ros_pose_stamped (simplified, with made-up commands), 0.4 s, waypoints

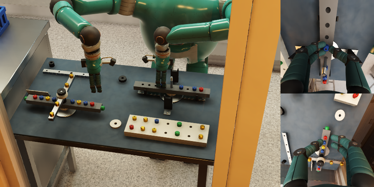R 552 -253 154, 0 1 -100, 97 24 0, 19, tips 0 -19 146, 12 17 147, -12 17 147. L 388 -22 61, 4 -1 -100, -100 1 -4, 5, tips 0 11 143, 12 -12 146, -12 -10 145. Base. Camera 1830 212 1303, -73 -17 -66, -19 98 -4
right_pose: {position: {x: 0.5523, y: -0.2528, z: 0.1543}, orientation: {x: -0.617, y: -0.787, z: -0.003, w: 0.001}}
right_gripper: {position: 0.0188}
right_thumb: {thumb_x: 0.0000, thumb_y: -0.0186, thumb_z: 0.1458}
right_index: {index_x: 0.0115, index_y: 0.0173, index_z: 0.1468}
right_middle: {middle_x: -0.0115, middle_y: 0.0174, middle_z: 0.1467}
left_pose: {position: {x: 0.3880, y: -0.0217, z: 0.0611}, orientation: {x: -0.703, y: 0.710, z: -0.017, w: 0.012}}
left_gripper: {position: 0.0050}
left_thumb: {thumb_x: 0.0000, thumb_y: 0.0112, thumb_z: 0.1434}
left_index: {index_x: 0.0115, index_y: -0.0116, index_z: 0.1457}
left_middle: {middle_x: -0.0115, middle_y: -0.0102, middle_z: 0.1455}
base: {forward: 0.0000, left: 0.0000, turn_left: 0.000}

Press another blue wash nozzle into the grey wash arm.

right_pose: {position: {x: 0.5952, y: -0.1715, z: 0.1537}, orientation: {x: -0.578, y: -0.816, z: -0.002, w: 0.002}}
right_gripper: {position: 0.0190}
right_thumb: {thumb_x: 0.0000, thumb_y: -0.0189, thumb_z: 0.1459}
right_index: {index_x: 0.0115, index_y: 0.0176, index_z: 0.1470}
right_middle: {middle_x: -0.0115, middle_y: 0.0171, middle_z: 0.1471}
left_pose: {position: {x: 0.3891, y: -0.0200, z: 0.0762}, orientation: {x: -0.703, y: 0.711, z: -0.015, w: 0.012}}
left_gripper: {position: 0.0118}
left_thumb: {thumb_x: 0.0000, thumb_y: 0.0137, thumb_z: 0.1434}
left_index: {index_x: 0.0115, index_y: -0.0152, index_z: 0.1456}
left_middle: {middle_x: -0.0115, middle_y: -0.0145, middle_z: 0.1455}
